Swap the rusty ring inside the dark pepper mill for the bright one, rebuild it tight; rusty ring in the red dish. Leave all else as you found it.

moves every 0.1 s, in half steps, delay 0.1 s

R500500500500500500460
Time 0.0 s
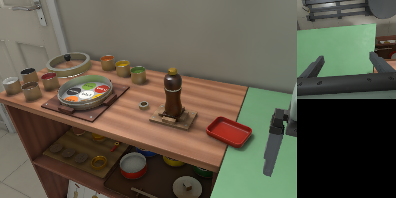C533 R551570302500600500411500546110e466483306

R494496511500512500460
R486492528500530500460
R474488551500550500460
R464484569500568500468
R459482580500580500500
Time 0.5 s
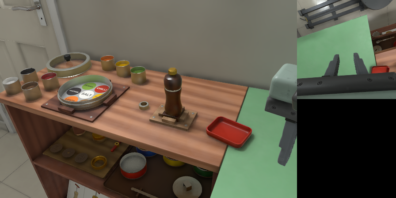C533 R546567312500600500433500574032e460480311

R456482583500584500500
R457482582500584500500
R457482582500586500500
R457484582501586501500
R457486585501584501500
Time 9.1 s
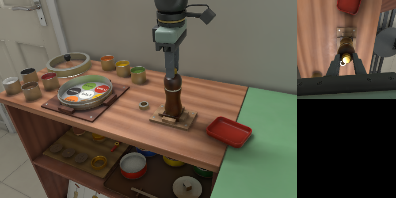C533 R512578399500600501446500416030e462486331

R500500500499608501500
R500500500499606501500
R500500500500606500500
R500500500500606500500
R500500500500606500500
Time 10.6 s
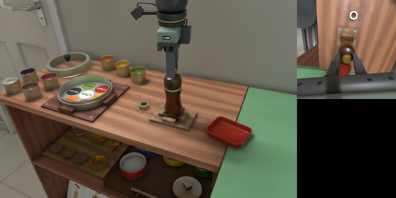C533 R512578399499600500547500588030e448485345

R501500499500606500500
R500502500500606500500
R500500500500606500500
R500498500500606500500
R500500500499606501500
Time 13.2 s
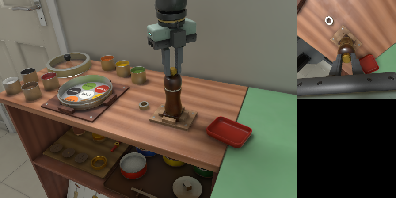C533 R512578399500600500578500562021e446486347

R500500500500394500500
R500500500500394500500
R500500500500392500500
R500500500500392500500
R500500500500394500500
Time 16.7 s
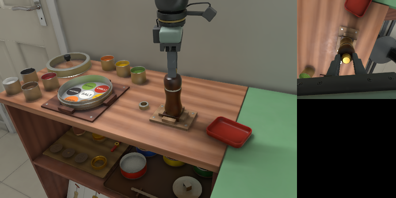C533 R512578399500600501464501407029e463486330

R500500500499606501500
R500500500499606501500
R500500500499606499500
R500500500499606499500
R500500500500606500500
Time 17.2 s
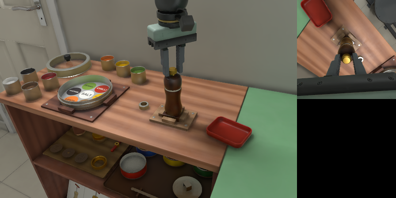C533 R512578399500600500402500482029e458485335

R500500500500606500500
R500500500500606500500e489500511
R500500500500608500500
R501500499500608500500
R499500501500606500500
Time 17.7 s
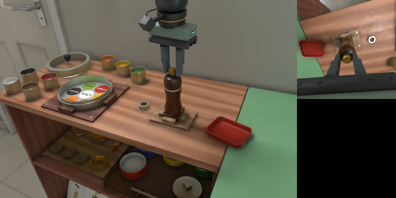C533 R512578398500600500433500574029e454485339

R500500500500606500500
R500500500500606500500
R500500500500606500500
R500500500500606500500
R500500500500606500500
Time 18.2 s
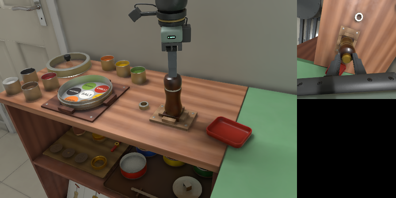C533 R512578399500600500538500593029e449485344

R499502501500606500500
R500502500500606500500
R500500500500608500500
R500498500500606500500
R500500500500606500500
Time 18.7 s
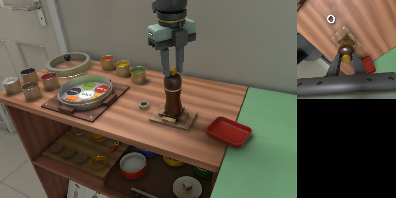C533 R512578399500600500599500516029e444486349

R500500500500606500500
R500500500500606500500
R500500500500606500500
R500500500500606500500
R500500500500578500500
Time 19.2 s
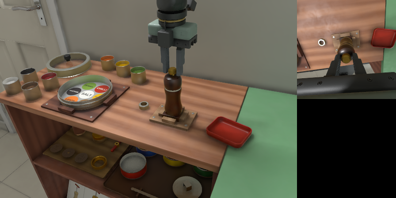C533 R512578399500600500568500426029e440488355

R499500499500536500500
hold
hold
R500500503500498500471
hold
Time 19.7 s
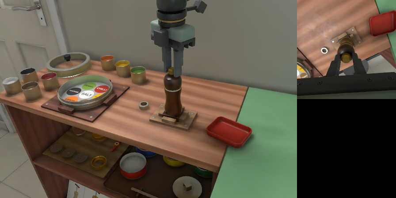C533 R512578399500600500561501421020e439489355

hold
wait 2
R500500500500472500500
R500500500500428500500
R500500500500400500500
R500500500500394500500
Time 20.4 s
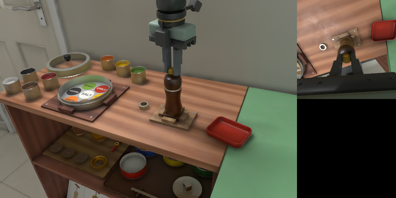C533 R512578399500600500585500448020e441487353

R500500500500394500500
R500500500500394500500
R500500500500394500500
R500500500500394500500
R500500500500394500500
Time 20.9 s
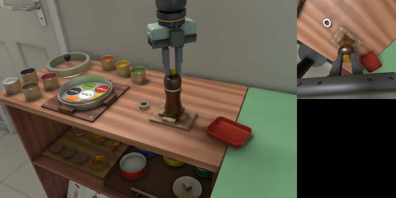C533 R512578399500600500589500545020e445486347

R500500500500394500500
R500500500500394500500
R500500500500392500500e524498479
R500500500500392500500
R500500500500394500500
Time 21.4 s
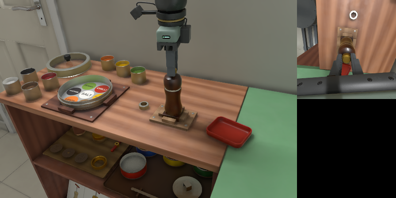C533 R512578399500600500507500600020e451485342

R500500500500394500500
R500500500500394500500
R500500500500394500500
R500500500500394500500
R500500500500392500500
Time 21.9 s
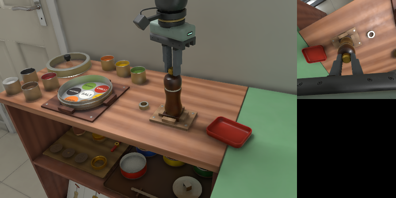C533 R512578399500600500414500551020e455485337

R500500500500392500500
R500500500500394500500
R500500500500394500500
R500500500500394500500
R500500500500394500500
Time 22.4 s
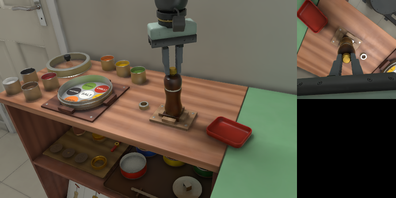C533 R512577399500600500408500462020e460485333

R501500499500394500500
R501500499500394500500
R500500500500394500500
R500502500500394500500
R500500500500392500500
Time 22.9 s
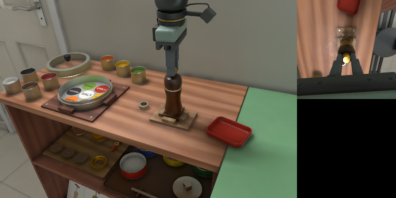C533 R512577399500600500484500401020e465487329

R500500500500392500500
R500500500500394500500e527510479
R500502500500394500500
R501500499500422500500
R500500500500466500510
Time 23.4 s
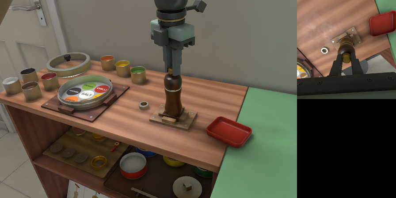C533 R512577399500600500577500436020e471490324

R500500500500492500509
R500500500500500500500
R500500500500530500500
R500500500500574500500
R499500501500598500500
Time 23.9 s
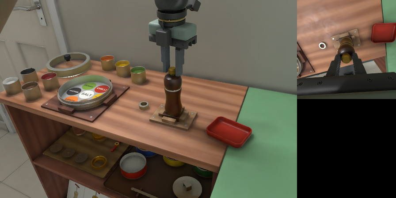C533 R512577399500600500560500420029e469489325

R500500500500604500500
R500500500500608500500
R500500500500608500500
R500500500500606500500
R500500500500606500500
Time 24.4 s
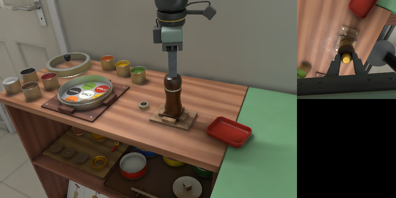C533 R512577399500600501464500407029e463486330

R500500500499606499500
R500500500497606500500
R500500500500608500500
R500500500500608500500
R500500500500606500500
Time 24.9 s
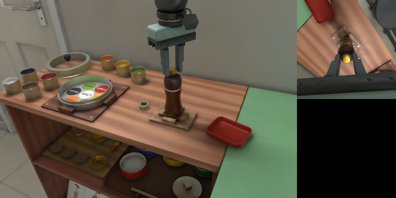C533 R512578399500600500404500472029e458485335

R500500500500606500500
R500500500500606500500
R500500500500606500500
R500500500500606500500
R500500500500606500500
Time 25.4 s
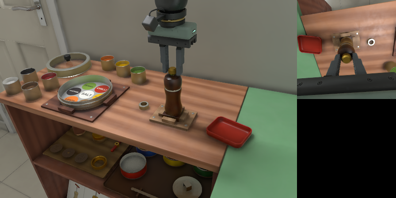C533 R512577399500600500433500574029e453485339

R500500500500608500500
R500500500500606500500
R500500500500606500500
R500502500500606500500
R500500500500606500500e489502511
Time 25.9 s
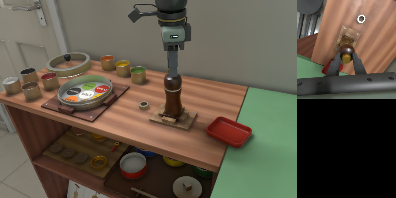C533 R512577399500600500518500598029e449485344

R500500500500606500500
R501500499500606500500
R500500500500608500500
R500500500500606500500
R500500500500606500500
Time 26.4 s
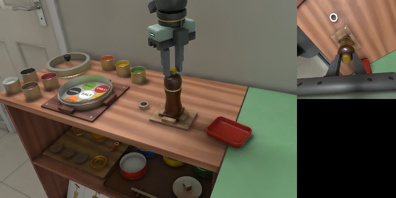C533 R512578399500600500596500526029e445486348

R500500500500606500500
R500500500500606500500
R500500500500606500500
R500500500500606500500
R500500500500578500500
